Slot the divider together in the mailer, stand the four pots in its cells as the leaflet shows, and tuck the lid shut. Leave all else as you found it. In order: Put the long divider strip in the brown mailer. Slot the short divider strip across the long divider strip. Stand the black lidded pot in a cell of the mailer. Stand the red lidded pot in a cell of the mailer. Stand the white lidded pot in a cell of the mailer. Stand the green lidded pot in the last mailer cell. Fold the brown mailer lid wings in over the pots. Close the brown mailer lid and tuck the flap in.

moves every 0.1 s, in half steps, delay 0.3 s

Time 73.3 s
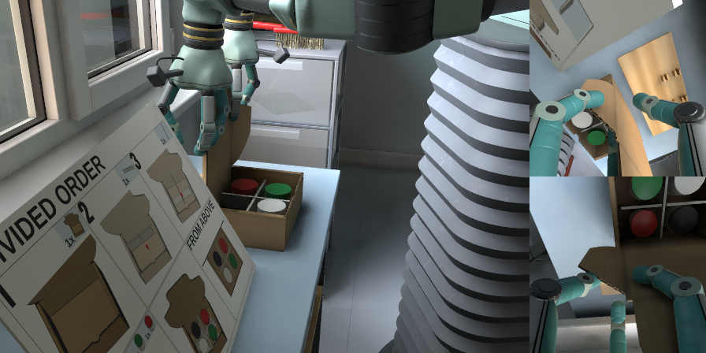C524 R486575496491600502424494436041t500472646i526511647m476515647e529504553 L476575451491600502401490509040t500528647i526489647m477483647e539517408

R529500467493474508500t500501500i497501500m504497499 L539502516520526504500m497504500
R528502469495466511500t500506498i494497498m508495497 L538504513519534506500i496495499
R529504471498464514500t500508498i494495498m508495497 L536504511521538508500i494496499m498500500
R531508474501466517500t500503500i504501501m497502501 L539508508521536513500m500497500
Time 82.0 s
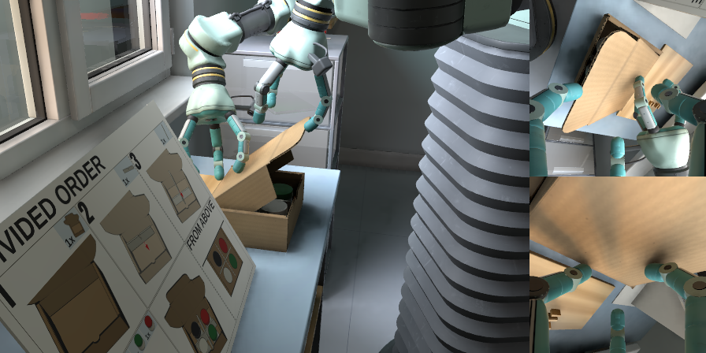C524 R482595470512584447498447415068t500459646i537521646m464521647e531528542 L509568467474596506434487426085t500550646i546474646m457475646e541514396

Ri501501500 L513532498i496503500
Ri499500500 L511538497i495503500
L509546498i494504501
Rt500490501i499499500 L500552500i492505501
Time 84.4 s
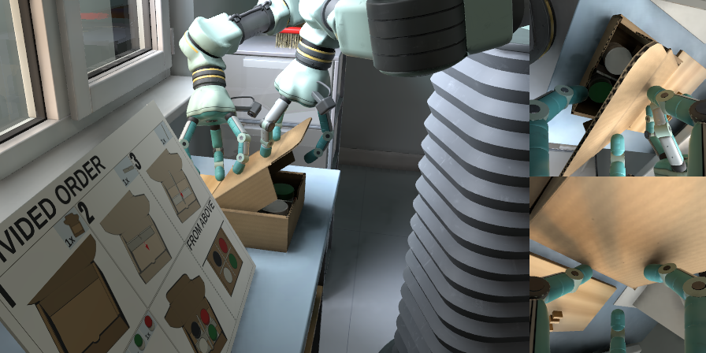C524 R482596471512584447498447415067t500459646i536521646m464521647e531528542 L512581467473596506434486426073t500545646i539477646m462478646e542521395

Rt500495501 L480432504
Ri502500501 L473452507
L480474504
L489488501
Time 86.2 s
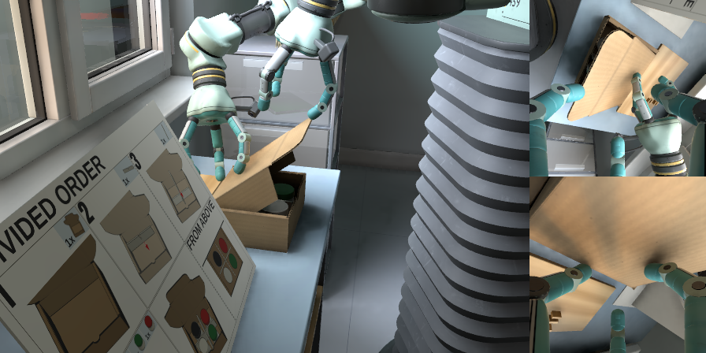C524 R482596470512584447498447415068t500459647i537521647m464521647e531528542 L511562467473596506434486426083t500550646i543475646m457475647e541507395

L498520499
Rt500493501 L500520500
L502518499
L504520499
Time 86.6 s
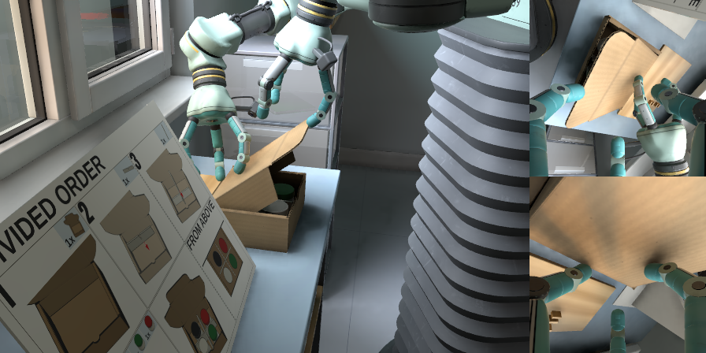C524 R482596470512584447498447415068t500459647i537521647m464521647e531528542 L510566467473596506434486426083t500550646i543475646m457475647e541510395

Ri501501500 L505522497
L507524498
Ri499500500 L507526498i496502501
L506524500
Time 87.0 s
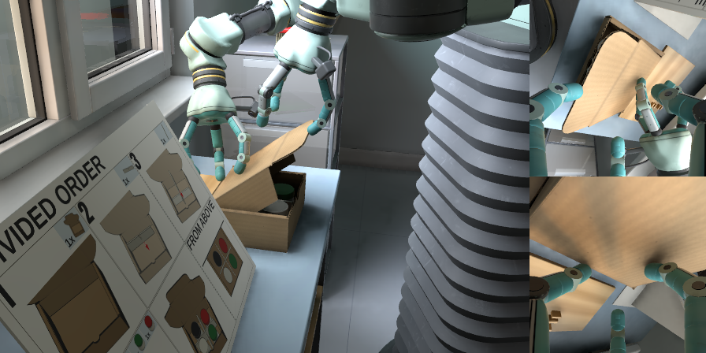C524 R482595470512584447498447415068t500458647i537521647m464521647e531528542 L510569467474596506434486426085t500550646i545474646m457475647e541512395

L502518499i493504501
Li491504501
Li490505501
Li489506501
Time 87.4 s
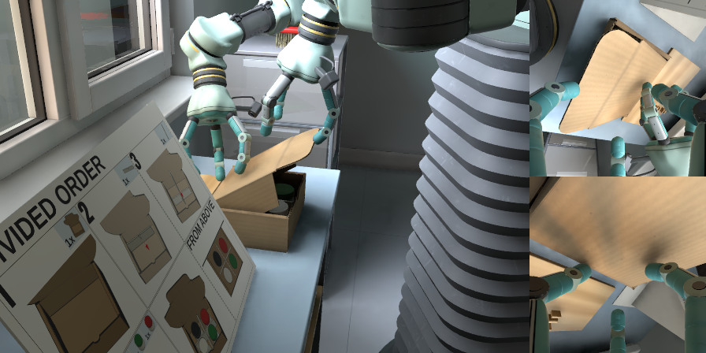C524 R482595470512584447498447415069t500458647i537521647m464521647e531528542 L512573466474597506433487427087t500550646i549472646m457475647e541515394

Li488507500
L496502501i487507500
L496504501503500505500i486508500
L498506501503500509500i486507500
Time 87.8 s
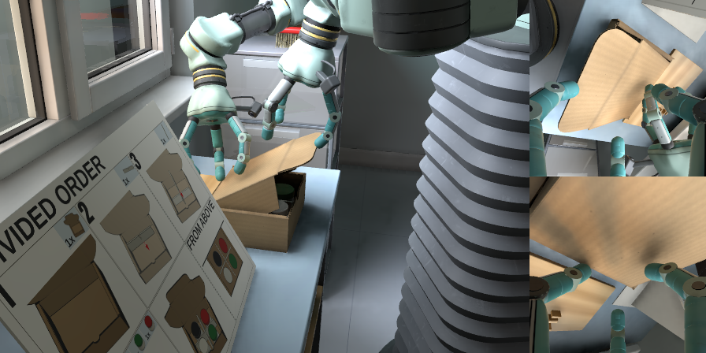C524 R482595470512584447498447415068t500458647i537521647m464521647e531528542 L512574466475597506433487427088t500550646i549472647m457475647e542515394

L498506501502500513500i486508500
Rt500494500 L498508501504498516500i485508500
L496510501503500518500i484508499
L496512501503498518500i483509499
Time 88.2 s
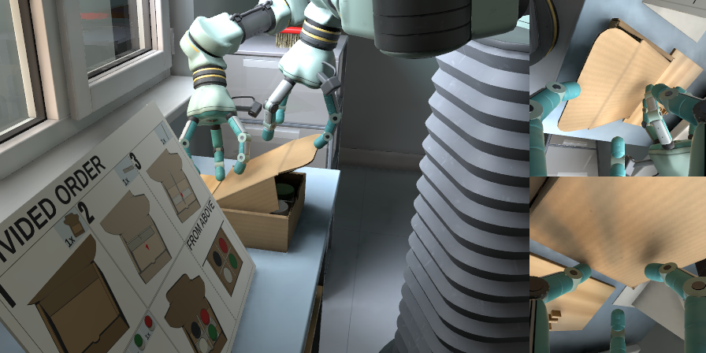C524 R482595470512584447498447415068t500458647i537521647m464521647e531528542 L513575466474596506433487427087t500550646i547473646m457475647e542516394

L496508501504500516500i481509499
Rt500495501
Li479509499
Rt500496502 Li479509498
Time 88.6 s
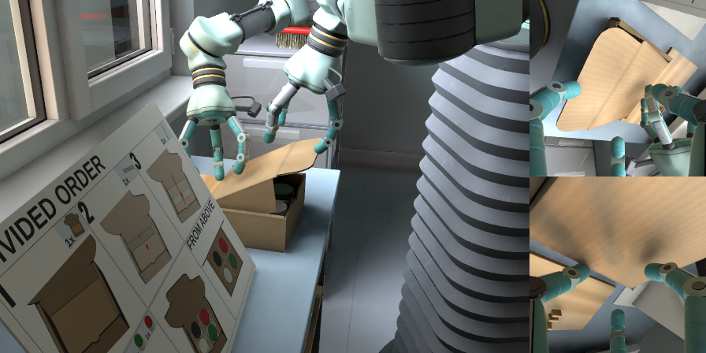C524 R482595470511584447498447415069t500457646i537521647m464521647e531528542 L513576466468594507435483426087t500550646i548474646m457475647e542517393

Li478509498
Rt500497502 Li477509498
Rt500497501 L491502503i477509498
L491504503502500509500i476509498
L489506503503500511500i475510498e501498498
Rt500497501 L488508505i475510497e500498500
L486508504502500513500i474510497e499496502
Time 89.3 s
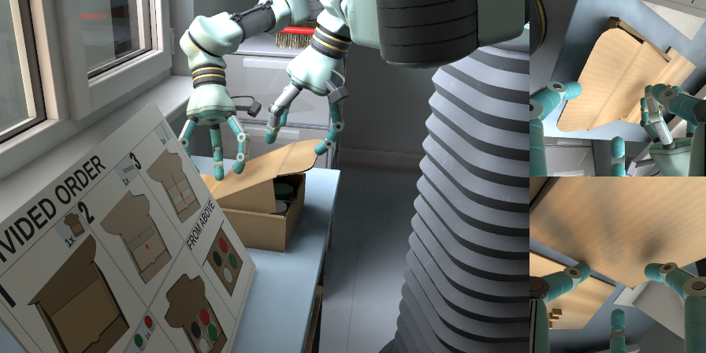C524 R482595471511584447499447415069t500457647i537521647m464521647e531528542 L514576466466594508435483426086t500550646i547474646m457475647e543518392

L486510506503500511500i473511497e500502500
Rt500498500 L486510506
L488508505i476509497
Ri502499500 Li482506497
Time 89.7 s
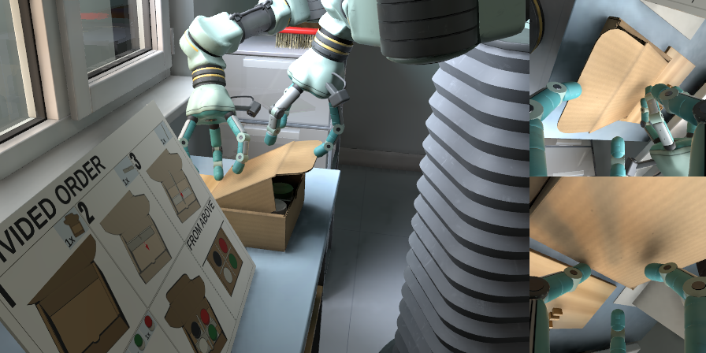C524 R481595471511584447499447415069t500457647i537521647m464521647e531528541 L513577466465593508435482426086t500550646i547474646m457475647e543517392

Ri504498501 Li485504497
Rt500499500i505498501 Li488503498
Ri506498502 Li490501498
Rt500501500i507497502 Li492500498
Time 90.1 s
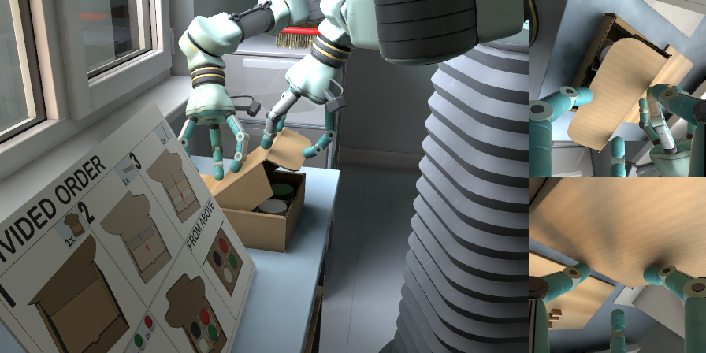C524 R482595471512584446498446416067t500457647i532522646m464521647e531528542 L512579466462592508435480426077t500550646i535480646m457475647e543517392

Ri508497502 L494500505500500500500i494500499
Ri509497502 L492508506500502494500i495499499
Ri509497502 L488518507499502489500i496499499
Ri510497502 L482526505498502487500i496499500
L479530506496502484500i496499500
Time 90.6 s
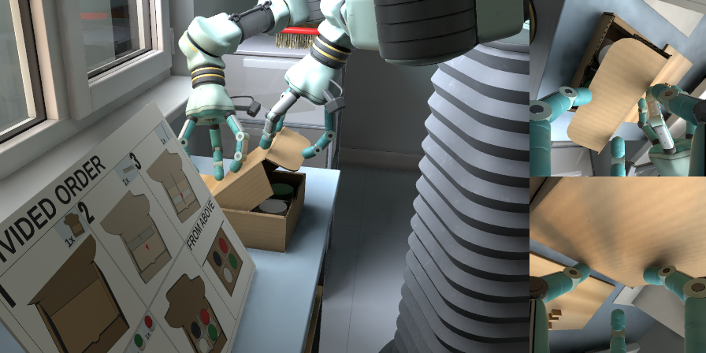C524 R482595471512583446498446416067t500457647i533522646m464521647e531528542 L512579466462592508435480426078t500550647i536479646m457475647e543517392

Rt500501500i510496501 L477532508496500484500i496499500
Ri510496501 L477534508498500487500i496500500
L475534507499500489500i496501500
Ri509497500 L477528508498500493500
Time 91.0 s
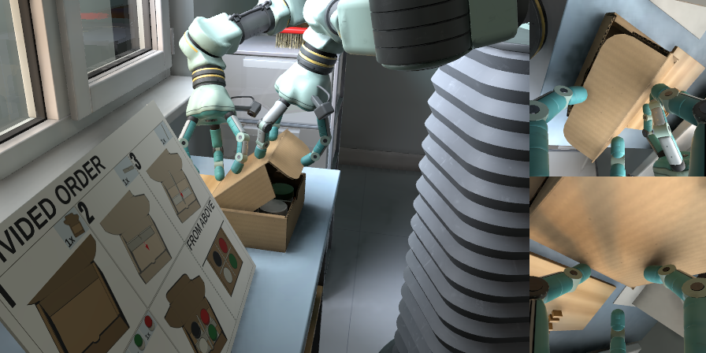C524 R482595471512584447497447416067t500458646i534522647m464521647e531528542 L509584467470595507433484428081t500550647i540475647m457475647e542519394

Li494502499m501499500
hold
Rt500499501i505498500 Li494503499m502499500
Ri504499500
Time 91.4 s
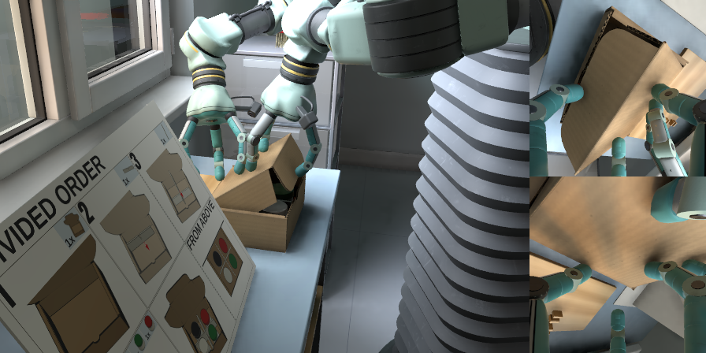C524 R482596471512584447497447415069t500459646i539520647m464521647e531528542 L506589468477597506432488428085t500550647i543473647m455476647e542522398

Li494504499m503499500
Ri503499500 L500502500m503498500
Ri502500500 L498514501502500507500i493504500
Rt500498501 L498528501503498511500m503498500
Ri501500500 L498534499504498516500i493504500
Ri497501500 L500532500503500518500m504498500
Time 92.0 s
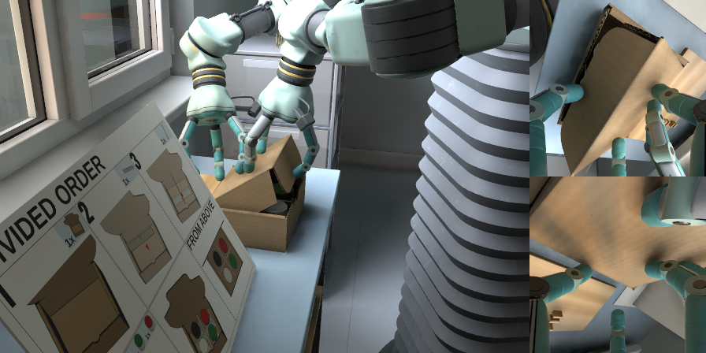C524 R482596471512584447498447415069t500459647i540520647m464521647e531528542 L505590468477597505432488428085t500550647i544474646m455476646e542522399

Ri496501500 L507524498504500516500
Rt500497501 L514518496502500513500m504498501
L518512495m504498501
Rt500496501 L520508496m505498501
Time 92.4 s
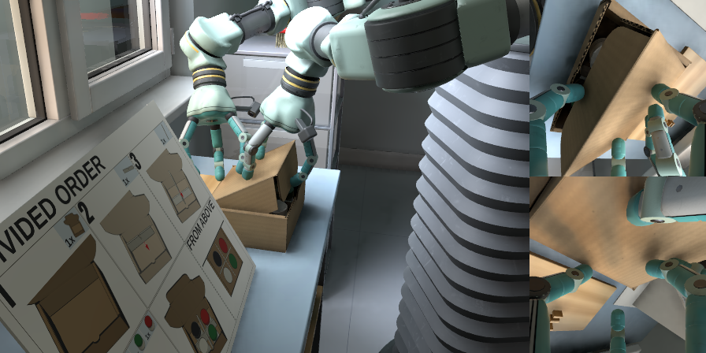C524 R482596471512584447498447415069t500460647i540520647m464521647e531528542 L505594468470595508434485427085t500550646i543475646m455475646e543526398

Rt500496500i499500500 L518506497497500497500t500499500i495503500
L516504496496500493500m507497500
Rt500495501 Lt500498500m508497500
Rt500495501 Lm509497500
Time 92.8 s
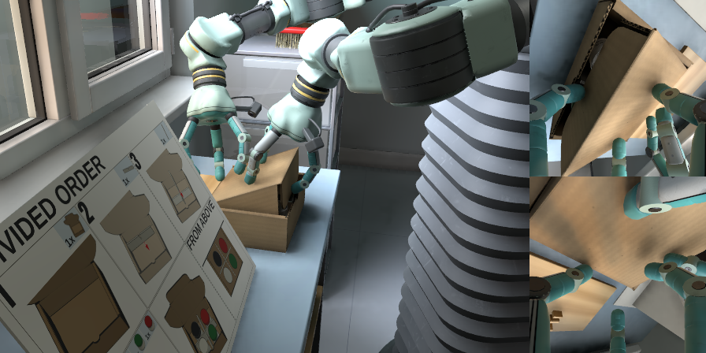C524 R482596471512584447498447415067t500460647i537521647m464521647e531528542 L506596468464593509435482426085t500551646i542475647m454476647e544529395

L504502499499502496500t500498500
Li497502499m510497499
hold
Lm510497499
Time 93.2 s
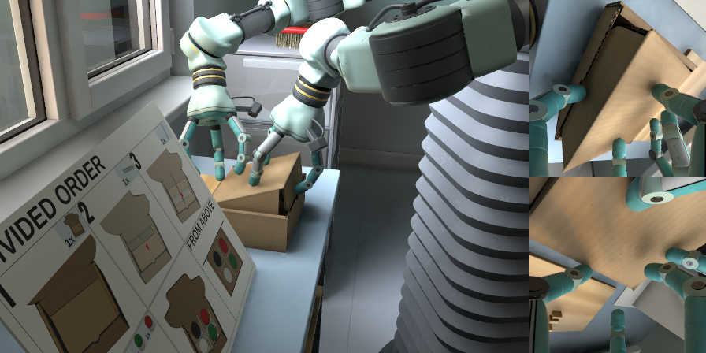C524 R482596471512584447498447415068t500459646i537521647m464521647e531528542 L507596467466594508435483426085t500551647i542476647m454475647e544529396

Rt500495501 Li498501500m510497499
hold
L504504499496500493500t500501500i498501500
L502506499494500484500t500501500i498501500m510498500
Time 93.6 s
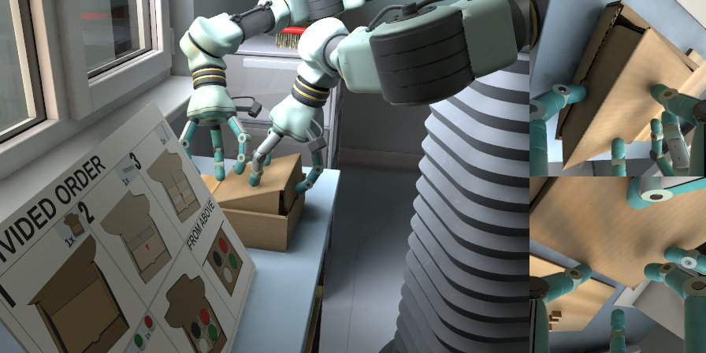C524 R482596471512584447498447415068t500459646i537521647m464521647e531528542 L507596468467594508434484427083t500550647i542476646m455475646e544529396

L504510499492500477500
L504512499492502472500i499501500
L505514497492502472500m505500500
L507516498493502473500i501499500m504500500
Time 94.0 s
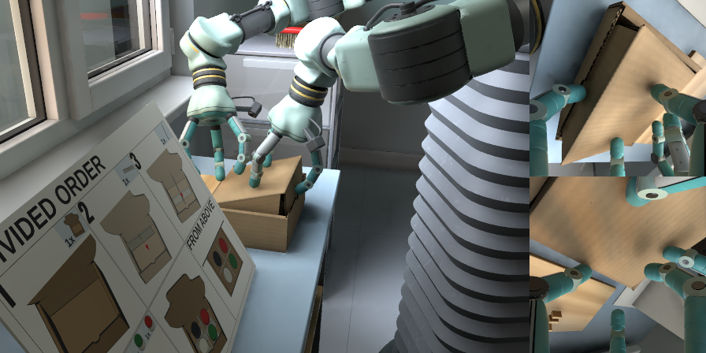C524 R482596471512584447498447415068t500459646i537521647m464521647e531528542 L508597468471596507434486427082t500550647i542476647m459473646e544529396

L507522498494500477500i502499500m503500500
Rt500494502 L507524498494500484500m502500500
L507520498497500491500m501500500
L505512497m499500501
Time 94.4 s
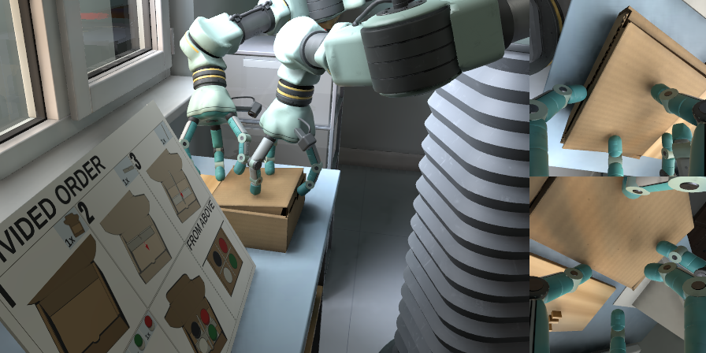C524 R482596471512584447498447415068t500459646i537521647m464521647e531528542 L508599467486599504432493427080t500550647i541476647m462473646e543528401

Lm499500501
Rt500494501 Lm498500501
Lm498500501
Lm497500501
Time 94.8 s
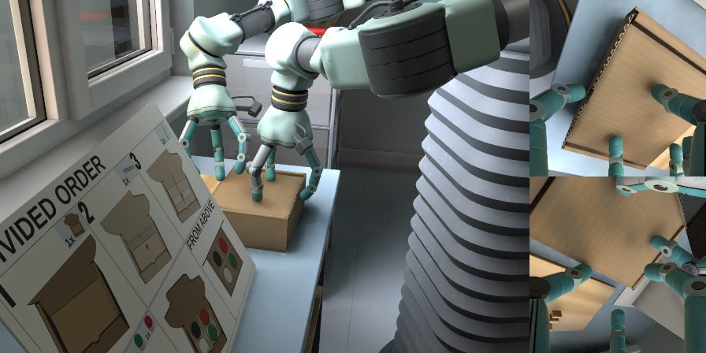C524 R482595471512584447498447415068t500459647i537521647m464521647e531528542 L509602467491600503431496427081t500550647i543475647m461474646e542529403

R503498503 L503492497m496500501
R500484513t500494500 L503472497
R500462529504502501500 L510444488m495500500
R503436553510502503500t500496500 L519412477499500498500m498500499
R511414568517500505500t500502500e496428562 L534394464497500495500m500500499
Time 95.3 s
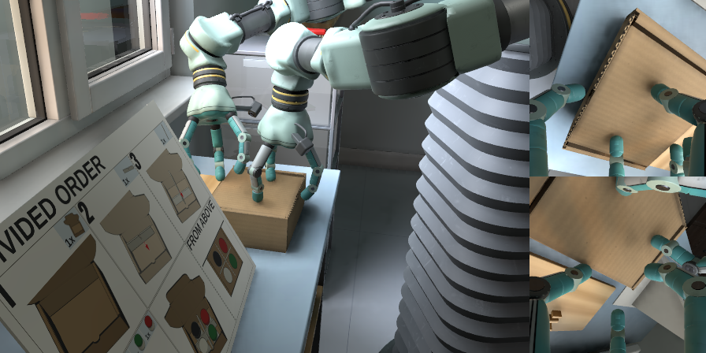C524 R482595471512584447498447415068t500458647i537521647m464521647e531528542 L509601467491600503431496427082t500550647i543475647m459475647e542529403

R519404583522500504500t500504500e498416568 L540386456
R521404583524500505500t500504500 L538396457497500495500
R522412582524500505500 L530418463499500496500
R519426568522500504500 L520444475
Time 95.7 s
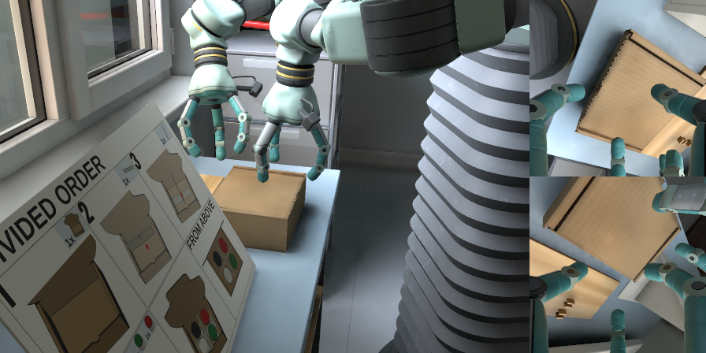C524 R482586479510587452498452412070t500455647i537521647m464521647e531522549 L512588463493600502431496427084t500550647i543475647m456475646e542521398

R515440555518500503500
R510460536 L506486495
R507476519506500500500
hold
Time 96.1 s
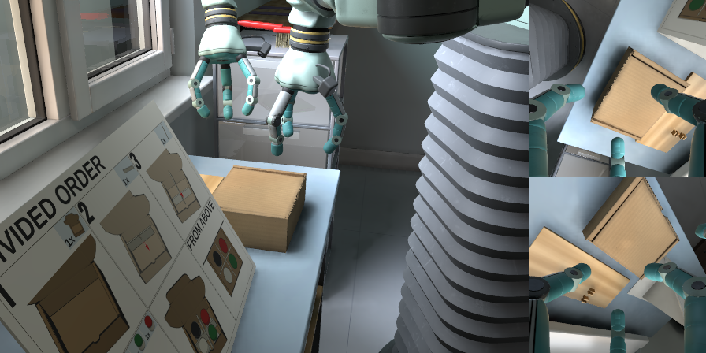C524 R485573492507593463499463407068t500458647i537521647m464521647e532509561 L517576458495600501431497427083t500550647i543475647m457475646e542512391

hold
hold
hold
hold
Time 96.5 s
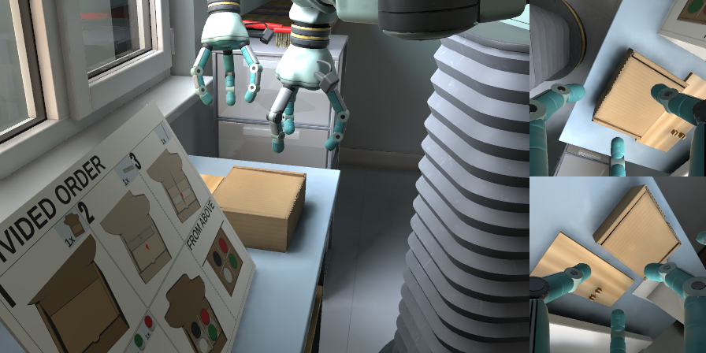C524 R486569496507594467499467406068t500458647i537521647m464521647e533504564 L517575458495600501431497427083t500550647i543475647m457475646e542511390

hold
hold
hold
R504498499
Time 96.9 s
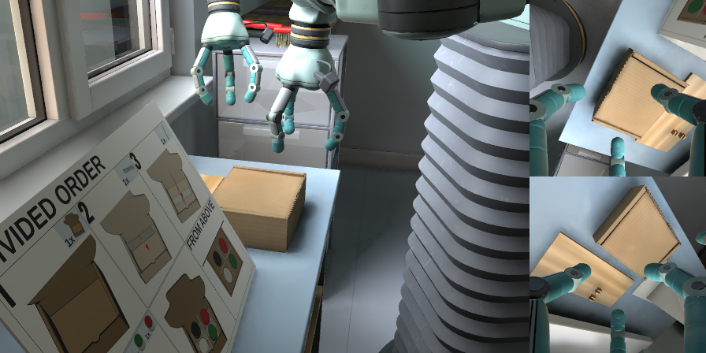C524 R486569495507594467499467406068t500458647i537521647m464521647e533504564 L517575458495600501431497427083t500550647i543475647m457475646e542511390

hold
hold
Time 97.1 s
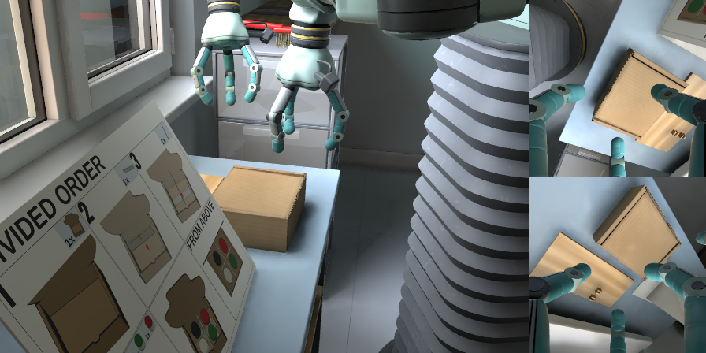C524 R486569495507594467499467406068t500458647i537521647m464521647e533504564 L517575458495600501431497428083t500550647i543475647m457475646e542511390

hold
hold
hold
hold
R502496499
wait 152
done
